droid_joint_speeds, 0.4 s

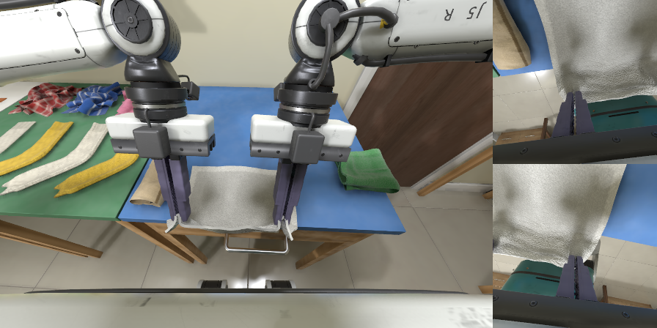R joints 114 29 -99 114 -44 84 80, 257 -61 895, -43 7 -90, -2 -100 -6, 3. L joints 103 35 -88 115 129 -99 81, 264 117 895, -44 2 -90, -5 -100 0, 5. Torso joints 218. Base. Head 0 52. Camera 146 0 1181, 62 0 -78, 0 -100 0

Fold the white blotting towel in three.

[-0.02, 0.00, -0.01, -0.01, 0.00, 0.00, -0.02, 1.00, 0.00, 0.00, 0.00, -0.01, -0.01, 0.00, -0.01, 0.95, 0.000, 0.000, 0.000, 0.000, 0.00, 0.00]
